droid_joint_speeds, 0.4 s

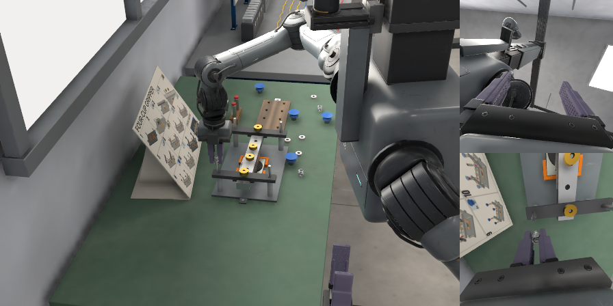R joints 39 83 -57 103 -74 -9 28, 360 -508 154, 0 0 -100, -98 19 0, 15. L joints -42 8 16 133 6 95 24, 176 293 479, -10 -31 95, 20 93 32, 94. Torso joints 568. Base. Camera 378 992 1191, -3 -83 -56, -100 7 -4

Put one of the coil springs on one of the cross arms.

[-0.02, 0.11, 0.01, -0.08, 0.04, 0.11, -0.40, 1.00, 0.00, 0.00, -0.01, 0.00, 0.00, 0.00, -0.01, 0.00, 0.000, 0.000, 0.000, 0.000]
